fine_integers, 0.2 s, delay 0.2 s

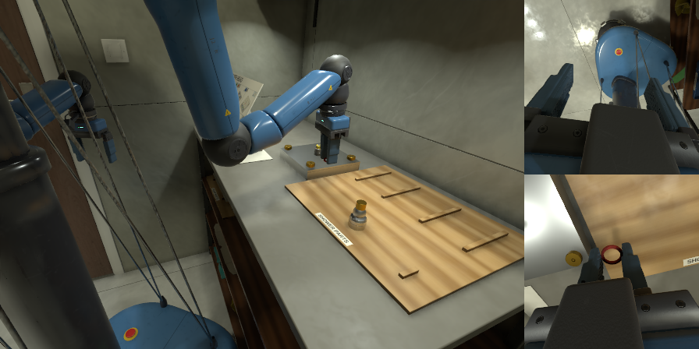R 393 -447 96, 6 -5 -100, -83 -55 -2, 27. L 243 260 46, 0 0 -100, 25 -97 0, 94. Base. Camera -293 -485 377, 84 29 -46, 33 -94 1
39343,-44726,9646,27484,-14763,1180,2706,24255,26006,4582,-31148,-3907,42,9400,0,0,0

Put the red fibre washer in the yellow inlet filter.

48768,-41987,9970,28251,-13709,156,2419,24250,26026,4574,-31153,-3908,44,9400,15,-2,3
